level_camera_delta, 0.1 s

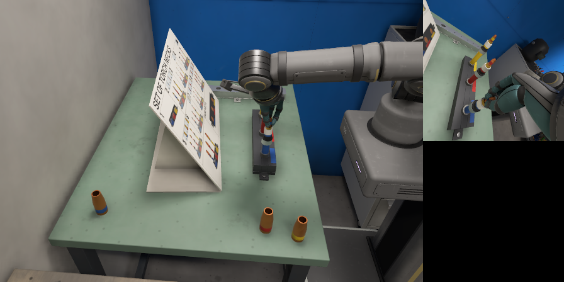R 143 478 645, 0 100 1, 65 -1 76, 1, tips 12 32 104, 20 45 105, 6 47 106. Base. Camera 627, 0 64 77, 100 0 0

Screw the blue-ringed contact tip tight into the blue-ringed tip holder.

R500500500500490501499t501506498i499498499m500496498 B500500500
